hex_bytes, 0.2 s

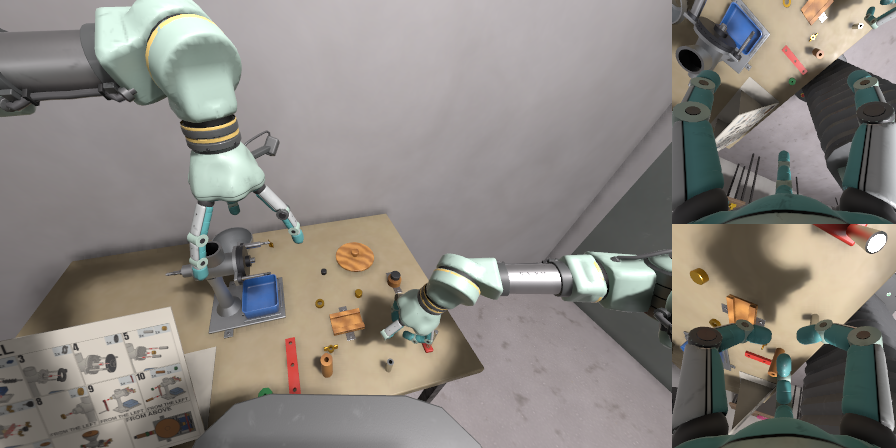R 144 586 294, -30 95 9, 2 10 -100, 32, tips 0 -24 133, 21 12 132, -21 12 132. L -143 269 289, 0 100 0, 100 0 -1, 142, tips 0 82 147, 71 -41 147, -71 -41 147. Base. Camera 1469, 0 65 76, 100 0 0

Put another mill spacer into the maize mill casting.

7EA8D78527B193693BC63800800800800800800800800800800800800800800800000800800800800800800800800800800800800
